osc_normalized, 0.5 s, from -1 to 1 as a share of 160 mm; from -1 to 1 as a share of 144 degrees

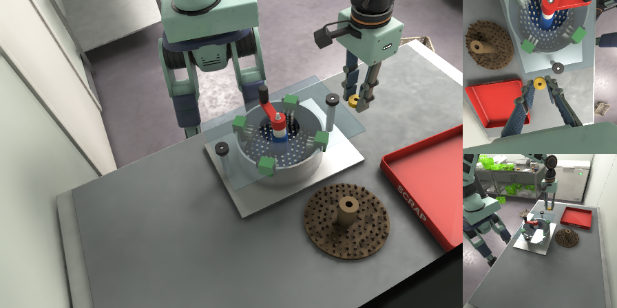R 504 310 1018, 0 0 -100, -93 -36 0, 29. Base. Camera 1020 76 1578, -60 -5 -80, 11 98 -14

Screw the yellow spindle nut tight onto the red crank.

[-0.013, -0.716, 0.268, 0.000, -0.001, 0.300, 0.71, 0.000, 0.000, 0.000]
